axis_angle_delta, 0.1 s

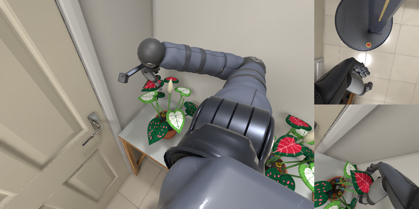R 370 -455 1233, -22 -30 -93, 89 -45 -6, 68, tips 15 6 124, 23 89 125, 7 90 125, -10 42 57, -22 41 52. L -96 308 594, -61 52 -59, -40 44 80, 21, tips 15 -29 124, 21 -64 125, 4 -65 125, -12 -65 122, -28 -67 109. Base. Head -56 49. Camera 94 -65 1636, 37 -55 -75, -83 -56 0

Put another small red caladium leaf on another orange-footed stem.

right position: 0.0 -0.1 -0.5; rotation: 0.50 0.35 0.79 0.1; gripper: 5.4; thumb: 0.0 0.8 0.0; index: 0.0 -0.3 0.0; middle: 0.0 -0.4 0.0; ring: 0.0 0.0 0.0; little: 0.0 0.0 0.0
left position: 0.0 0.0 0.0; gripper: 2.1; thumb: 0.0 0.0 0.0; index: 0.0 0.0 0.0; middle: 0.0 0.0 0.1; ring: 0.0 0.0 0.0; little: 0.0 0.0 0.0
base: 0.0 0.0 0.0
